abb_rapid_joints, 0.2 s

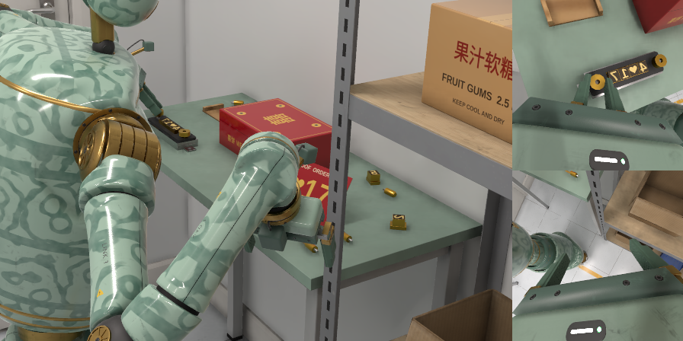R joints -9 57 65 134 -123 137 -75, 324 -387 980, 32 43 -84, 80 -60 0, 110. L joints 93 124 -98 104 -69 51 -69, 327 607 853, 59 -17 -79, -27 -96 0, 25. Torso joints 208. Base. Camera -57 -1398 1581, 28 87 -40, 95 -30 2
T_ROB_R: MoveAbsJ [-9.2,57.2,65.1,134.5,-122.5,137.3,-75.1], vmax, fine, tool0;
T_ROB_R: g_MoveTo 110.0;
T_ROB_L: MoveAbsJ [92.5,123.8,-98.5,103.6,-69.2,51.0,-68.6], vmax, fine, tool0;
T_ROB_L: g_MoveTo 25.1;
Set_torso [208.4];
Set_base [0.0,0.0,0.0];

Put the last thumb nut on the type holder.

T_ROB_R: MoveAbsJ [-9.2,57.2,65.1,134.5,-122.5,137.2,-75.0], vmax, fine, tool0;
T_ROB_L: MoveAbsJ [92.7,123.6,-99.1,103.4,-69.0,50.5,-68.7], vmax, fine, tool0;
T_ROB_L: g_MoveTo 0.0;
Set_base [0.1,-0.1,0.0];
